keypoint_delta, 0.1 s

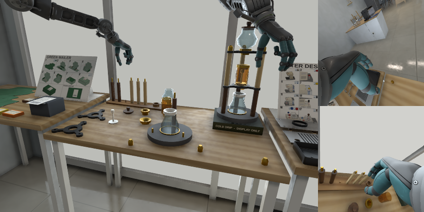R -200 123 1156, 5 100 3, 74 -6 67, 34, tips 15 22 124, 24 71 125, 7 71 125, -10 40 66. L 361 72 646, -1 100 0, -45 0 89, 69, tips 15 -5 125, 24 -89 126, 6 -89 125, -10 -40 66. Base. Camera 1146, 0 32 95, 100 -1 0

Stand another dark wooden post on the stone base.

R463507546505501491490500515t500500500i500501500m500501500r500500499 L500500500502500496498500504t500500500i500500500m500499500r500500500 B500500500
